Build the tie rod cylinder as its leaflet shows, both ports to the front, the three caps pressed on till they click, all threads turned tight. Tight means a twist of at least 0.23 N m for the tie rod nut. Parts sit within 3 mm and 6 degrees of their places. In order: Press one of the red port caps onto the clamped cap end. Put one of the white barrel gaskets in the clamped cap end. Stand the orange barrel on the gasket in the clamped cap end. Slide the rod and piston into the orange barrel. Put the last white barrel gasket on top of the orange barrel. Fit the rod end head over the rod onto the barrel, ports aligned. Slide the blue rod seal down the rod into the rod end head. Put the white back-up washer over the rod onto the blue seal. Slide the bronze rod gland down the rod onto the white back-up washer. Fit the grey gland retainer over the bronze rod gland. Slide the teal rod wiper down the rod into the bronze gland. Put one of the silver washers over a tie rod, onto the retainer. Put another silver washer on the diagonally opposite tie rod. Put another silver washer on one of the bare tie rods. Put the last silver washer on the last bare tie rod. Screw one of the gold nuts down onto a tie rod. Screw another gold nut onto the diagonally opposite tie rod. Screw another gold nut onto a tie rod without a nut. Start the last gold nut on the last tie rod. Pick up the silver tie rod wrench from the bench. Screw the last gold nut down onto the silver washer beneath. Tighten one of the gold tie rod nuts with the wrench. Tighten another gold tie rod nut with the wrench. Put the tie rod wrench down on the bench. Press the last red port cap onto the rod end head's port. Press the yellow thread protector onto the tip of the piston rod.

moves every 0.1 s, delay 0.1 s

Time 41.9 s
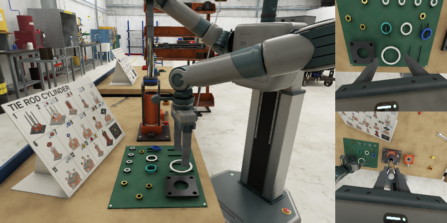C519 R481501487500600500497500600028e488448571 L511593413500600500480500598090e585500378

Re497504497
R502498501
hold
hold
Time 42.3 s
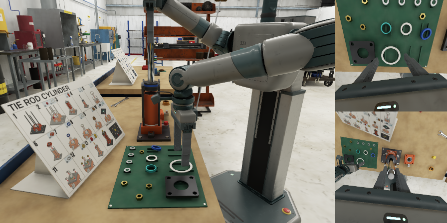C519 R482503487500600500497500600028e487449571 L511593413500600500480500598090e585499378

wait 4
R502494501
hold
hold
R502499500 L502510500
R503504500 L502520499
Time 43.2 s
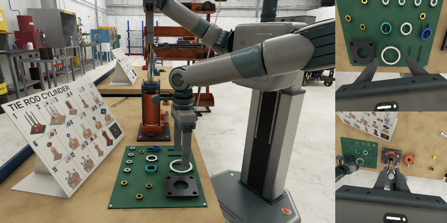C519 R481504487500600500497500600028e487449571 L511593413500600500480500598090e585500378

R503513500e496508498 L503526499
R502521500e494511499 L502523499
R502532501e492515499 L502515500
R502540501e489520499 L501507501499500501460
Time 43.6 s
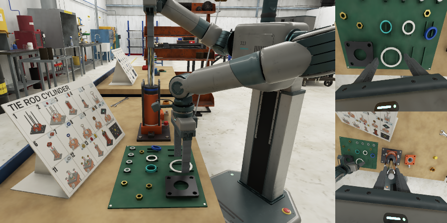C519 R482509487500600500497500600028e486451572 L511599413500600501480500598090e584504378

R502546501e488523499 L502502501499500501460
R502548501e488524498 L501500501500500500460
R502549501e488526497 L502500500500500500490
R502547501e489525495 L501500500500500500490
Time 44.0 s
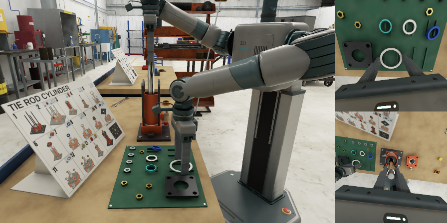C519 R481526487500600500497500600028e481460573 L511601413500600500480500598076e584505378

R502539500501500499500e491521495 L501499500500500500490
R502529500e494515494
R503514500e496510495
R503504501e498504496
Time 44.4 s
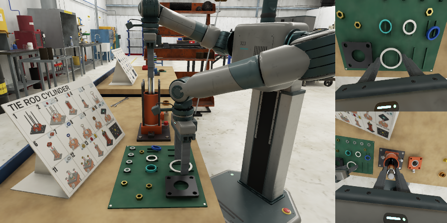C519 R481539487500600500497500600028e479465572 L511601413500600500480500598076e584505378

Re499502497
Re500500498
hold
hold
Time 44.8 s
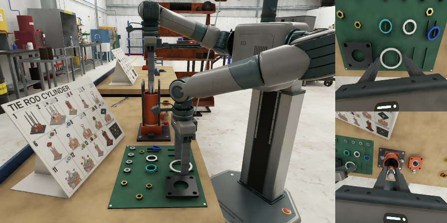C519 R482541487500600500497500600028e479466572 L511601413500600500480500598076e584505378

hold
hold
R502500500500500500514 L499482505
R502496500 L497464512e495478504
R501483501 L491445525500501501500
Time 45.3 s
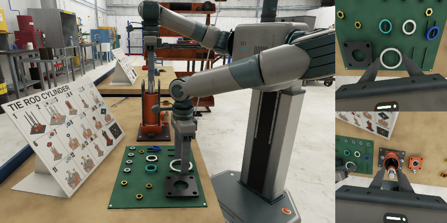C519 R482541487500600500497500600042e479466572 L511598414500600500480500598076e584503378

R501467503e506485500 L486437537500502500500
R500455509e509480506 L483433546500503500500
R501452518e510480515 L481432551500504500500
R500462533e508487530 L481432552500504500500
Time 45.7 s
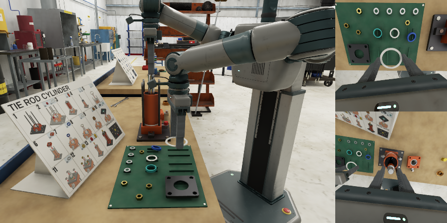C519 R482530489500600500497500600042e481460574 L506578426500600500483500598076e577491384

R499476548 L480431552500504500500
R499490561 L480431552500503499500
R498497568 L480432553500503500500
R499501571e509515565 L480432553500503500500
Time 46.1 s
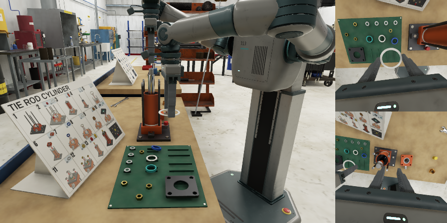C519 R481524505500600500497500600042e483460591 L499557442500600500486500599076e569479394

R499502570e511518565 L480433552500504500500
R500502568e514518562 L481433553500504500500
R500502567e516521560 L480436554500504500500
R500502567e518524558 L478443559500504500500
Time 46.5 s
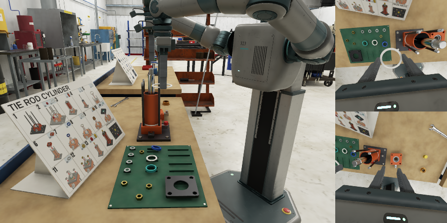C519 R480525527500600499497501600042e488466612 L493536459500600500490500600076e561468408

R500503566e520526557 L477454562500504500500
R499503562e521526552 L477472563500504501500
R500503554 L478492558500504501500
R501501537 L483515546
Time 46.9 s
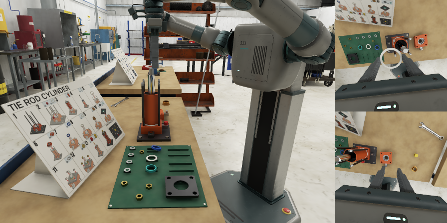C519 R480526547500600499497501600042e494474629 L485525478500600499495501600076e552463426

L488534532501502501500
R501499507 L494551518e484527511
L497560507e488531501
L500561503
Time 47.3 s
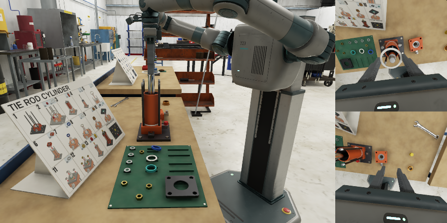C519 R479526552500600500497500600042e496476633 L481538486500600500496500600076e547470432

L501555502500501500500
L502538501
hold
hold
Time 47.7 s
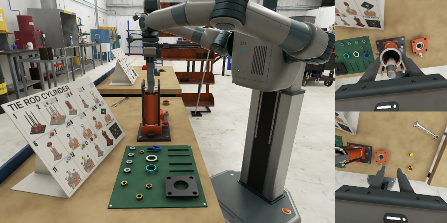C519 R479526552500600500497500600042e496477633 L481553487500600500497500600076e545478431

hold
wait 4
R502499499
R502499498
hold
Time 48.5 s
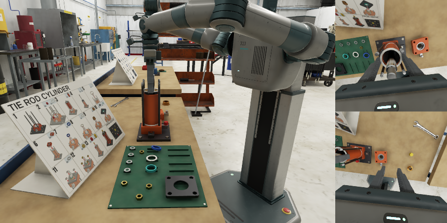C519 R479526552500600500497500600042e496477633 L481553487500600500497500600076e545478431

hold
hold
hold
L502503500
L502507500
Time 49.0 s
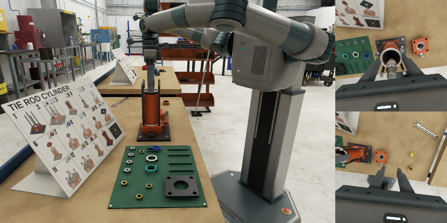C519 R480526552500600500497500600042e496476633 L481553487500600500497500600076e545478431

L502509500
L502508500
hold
hold
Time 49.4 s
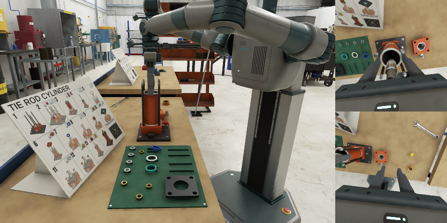C519 R479526552500600500497500600042e496476633 L481556487500600500497500600076e545479430

hold
R502515495500499500500 L502500499500500500510
R503533489500498500540 L502496499
R504551483500497500540 L501482499
R505560480500496501540e487514488 L501463500
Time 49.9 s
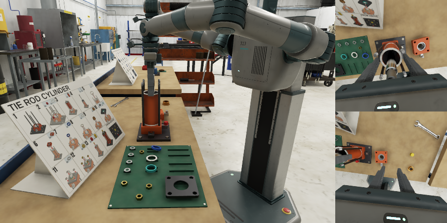C519 R480532550500600500496500600072e494479632 L482556487500600500497500600086e545479430

R506565478500496501529e485514485 L501443500
R507567478500496501500e484515483 L502430499
R507567478499496500500e483518480 L503429494500499501500
R507568478499495500500e482520477 L503436485500498500500
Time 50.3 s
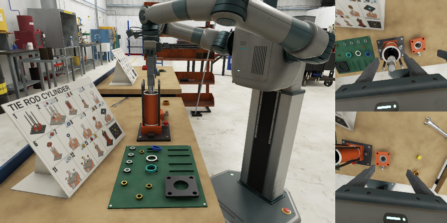C519 R481553543500600501492499600111e489483626 L481539487500600500497500600086e547469432

R506568478499496500500e481522474 L503453469500495500500
R506567477499496500500e481522472 L503470454500493500500
R505563479499496500500 L504484439500491500500
R505556481 L504493430500491500500
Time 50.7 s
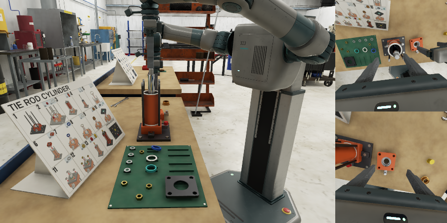C519 R482574537501600501487499599111e484490618 L482525477500600500492500600086e552463426

R504538487499498501500 L505498427500490500500
L505501428500490500500e518505464
R502507497 L505503430499490500500e518505468
L505503431499490500500e516506471
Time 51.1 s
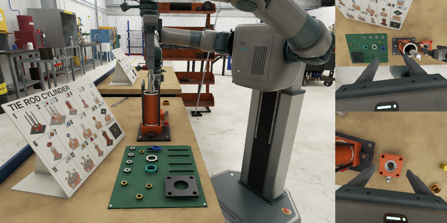C519 R483586533500600500485500599111e481494614 L482524455500600501482499598086e559464413

R502500500 L504503432499491500500e516508473
L504504433500491500500e514509475
L504504438500491500500
L504503446500492500500
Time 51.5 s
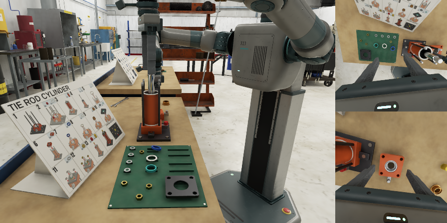C519 R483587533500600500485500599111e481494614 L483526434500600500472500596086e564467405

L503501463
L502500479
hold
hold
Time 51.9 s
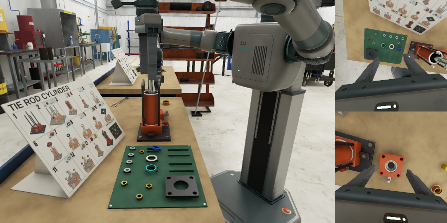C519 R483587533500600500485500599111e481494614 L484526422500600501466499594086e566468402

hold
hold
R501509499
R501520499
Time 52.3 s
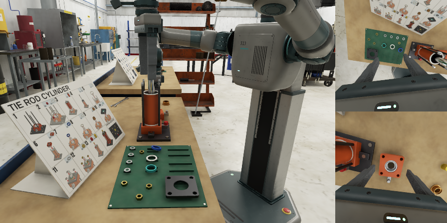C519 R483587532500600500485500599111e481494614 L484526422500600500466500594086e566468402

R501529499 L502499500
R501530499
R501527500
R502522500e497509493
